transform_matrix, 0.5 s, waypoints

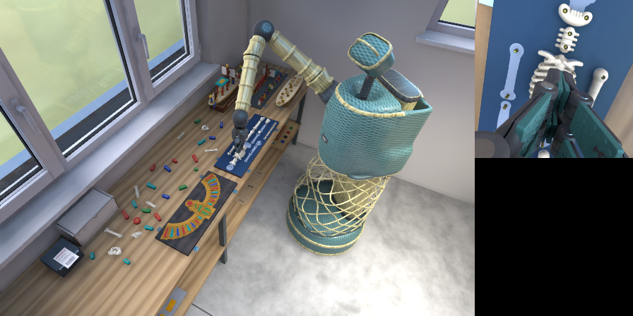R 632 -165 60, 1 0 -100, 72 -70 0, 0. Base. Camera 996 1053 1348, -19 -65 -73, -96 27 1
matrix: 0.696 0.718 0.006 0.632 0.718 -0.696 0.005 -0.165 0.007 0.001 -1.000 0.060; gripper: 0.000
base: 0.000 0.000 0.000

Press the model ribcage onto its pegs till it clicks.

matrix: 0.697 0.718 0.006 0.632 0.717 -0.697 0.006 -0.165 0.008 0.000 -1.000 0.035
